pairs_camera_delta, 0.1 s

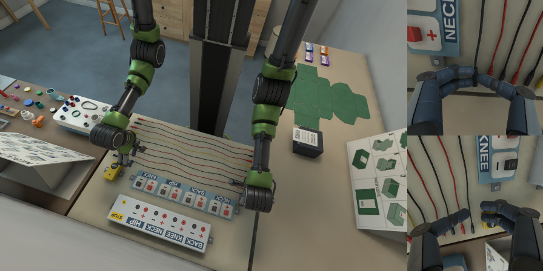R -308 101 804, -11 65 75, -27 70 -65, 17, tips 0 -17 129, 12 17 130, -12 17 130. L 169 250 787, -6 53 85, 29 -80 52, 4, tips 0 11 127, 12 -10 129, -12 -10 130. Base. Camera 810, 6 -52 -85

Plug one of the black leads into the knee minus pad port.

R: position x=+0 y=+0 z=+0 grip=-1 thumb thumb_x=+0 thumb_y=+0 thumb_z=+0 index index_x=+0 index_y=+0 index_z=+0 middle middle_x=+0 middle_y=+0 middle_z=+0 | L: position x=+0 y=-3 z=-4 rotation rx=+0.0 ry=+0.1 rz=+0.0 grip=-4 thumb thumb_x=+0 thumb_y=-2 thumb_z=-1 index index_x=+0 index_y=+2 index_z=-1 middle middle_x=+0 middle_y=+2 middle_z=-1 | base forward=+0 left=+0 turn_left=+0.0
